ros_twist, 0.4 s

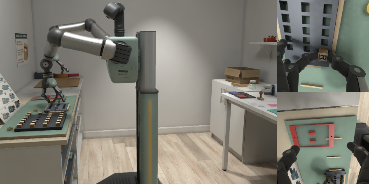R 511 -411 202, -1 -1 -100, -100 -1 1, 100, tips 0 -59 145, 23 101 130, 0 58 147, -23 102 129. L 492 -75 62, -8 1 -100, 100 0 -8, 13, tips 0 16 144, 23 -78 145, 0 -15 146, -23 -78 145. Base. Camera 216 1772 454, -15 -97 -19, -99 16 0

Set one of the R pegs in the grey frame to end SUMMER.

right_twist: {linear: {x: 0.000, y: 0.000, z: 0.000}, angular: {x: 0.00, y: 0.00, z: 0.00}}
right_gripper: {position: 0.100}
right_thumb: {thumb_x: 0.000, thumb_y: 0.000, thumb_z: 0.000}
right_index: {index_x: 0.000, index_y: 0.000, index_z: 0.000}
right_middle: {middle_x: 0.000, middle_y: 0.000, middle_z: 0.000}
right_ring: {ring_x: 0.000, ring_y: 0.000, ring_z: 0.000}
left_twist: {linear: {x: -0.001, y: 0.000, z: -0.021}, angular: {x: 0.00, y: 0.00, z: 0.00}}
left_gripper: {position: 0.000}
left_thumb: {thumb_x: 0.000, thumb_y: 0.000, thumb_z: 0.000}
left_index: {index_x: 0.000, index_y: 0.000, index_z: 0.000}
left_middle: {middle_x: 0.000, middle_y: 0.000, middle_z: 0.000}
left_ring: {ring_x: 0.000, ring_y: 0.000, ring_z: 0.000}
cmd_vel: {linear: {x: 0.000, y: 0.000}, angular: {z: 0.000}}
